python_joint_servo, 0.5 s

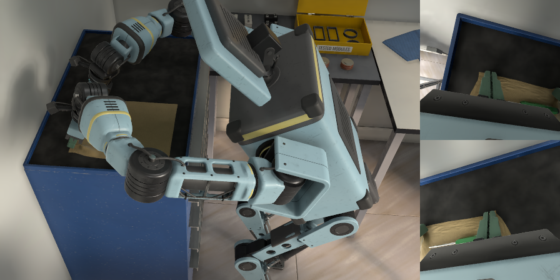R joints 136 17 -97 78 -98 78 -118, 661 -73 976, 43 0 -90, 0 -100 0, 2. L joints 137 19 -99 78 84 -77 61, 664 93 976, 42 1 -91, 1 -100 -1, 2. Torso joints 344. Base. Camera 221 958 1961, 3 -68 -73, -100 -7 3
right.servo_j([2.370, 0.305, -1.687, 1.356, -1.714, 1.363, -2.062])
right.gripper.move(0.002)
left.servo_j([2.397, 0.337, -1.732, 1.364, 1.458, -1.342, 1.059])
left.gripper.move(0.002)
torso.move(0.344)
base.move(0.000, 0.000, 0.000)

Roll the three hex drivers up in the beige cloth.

right.servo_j([2.380, 0.306, -1.681, 1.358, -1.703, 1.376, -2.067])
right.gripper.move(0.001)
left.servo_j([2.407, 0.343, -1.724, 1.375, 1.464, -1.358, 1.061])
